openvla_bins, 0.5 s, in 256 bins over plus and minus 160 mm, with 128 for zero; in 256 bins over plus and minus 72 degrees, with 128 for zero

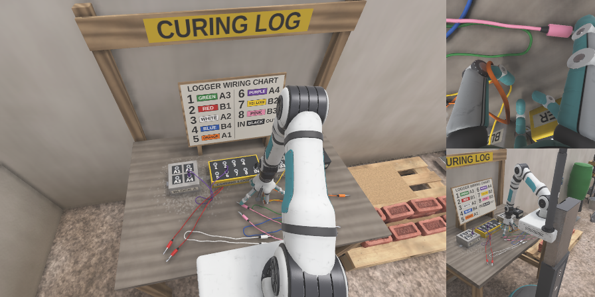R 190 226 1060, 0 65 76, -20 -75 63, 42, tips 0 -29 133, 111 -36 131, 17 24 132, -17 24 132, -112 -37 130. Base. Camera 976, 0 -64 -76

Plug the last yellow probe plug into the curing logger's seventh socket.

128 117 114 128 128 128 68 128 128 128 128 128 128 128 128 128 128 128 128 128 128 128 128 128 128
